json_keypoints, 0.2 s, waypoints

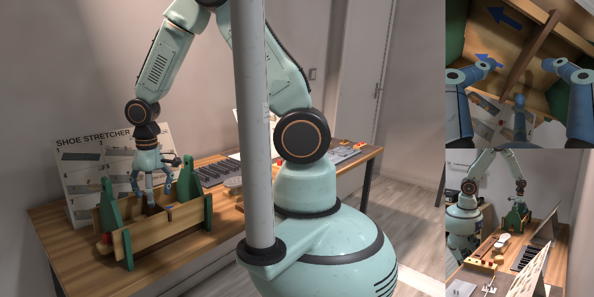R 336 206 132, 1 -2 -100, 3 100 -2, 73, tips 0 -46 147, 38 22 147, -38 22 147. Base. Camera -367 546 510, 72 -63 -30, -66 -75 -1
{"arm": {"points": [334.4, 208.3, 251.5, 334.3, 159.5, 132.4, 337.0, 252.7, 130.7], "thumb": [0.0, -45.9, 146.9], "index": [37.8, 21.7, 146.5], "middle": [-38.2, 22.4, 146.9]}, "base": [0.0, 0.0, 0.000]}

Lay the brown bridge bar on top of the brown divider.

{"arm": {"points": [419.3, 93.7, 290.1, 398.5, 43.3, 170.7, 440.4, 141.1, 169.6], "thumb": [0.0, -51.4, 146.8], "index": [44.0, 25.5, 146.2], "middle": [-44.7, 26.0, 146.6]}}
